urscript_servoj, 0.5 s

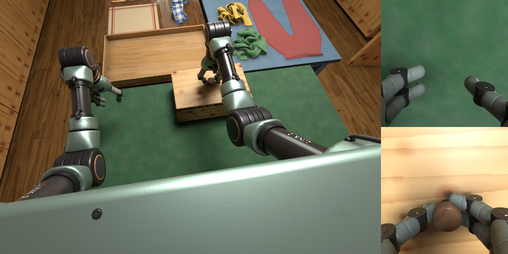R joints 36 -8 66 -7 -102 93, 600 -170 144, 0 0 -100, 1 -100 0, 15, tips 0 -17 146, 12 14 146, -12 17 147. L joints 27 3 82 3 -106 90, 564 257 144, 4 0 -100, 1 -100 0, 46, tips 0 32 146, 12 -31 147, -12 -31 146. Torso joints 807. Base. Camera 115 -9 769, 41 -6 -91, -15 -99 0
servoj([0.6336, -0.1433, 1.1500, -0.1193, -1.7848, 1.6164]) # right
rq_move(224) # right
set_thumb([0.000, -0.017, 0.146]) # right
set_index([0.012, 0.014, 0.146]) # right
set_middle([-0.012, 0.017, 0.147]) # right
servoj([0.4700, 0.0501, 1.4240, 0.0489, -1.8488, 1.5703]) # left
rq_move(162) # left
set_thumb([0.000, 0.032, 0.146]) # left
set_index([0.012, -0.031, 0.147]) # left
set_middle([-0.012, -0.031, 0.146]) # left
set_torso([0.807])
set_base([0.000, 0.000, 0.0000])

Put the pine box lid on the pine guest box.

servoj([0.6310, -0.1433, 1.1417, -0.1197, -1.7733, 1.6174]) # right
rq_move(254) # right
set_thumb([0.000, -0.008, 0.142]) # right
set_index([0.012, 0.008, 0.144]) # right
set_middle([-0.012, 0.008, 0.143]) # right
servoj([0.4691, 0.0505, 1.4254, 0.0494, -1.8491, 1.5703]) # left
set_middle([-0.012, -0.030, 0.146]) # left
set_base([0.000, 0.000, 0.0004])
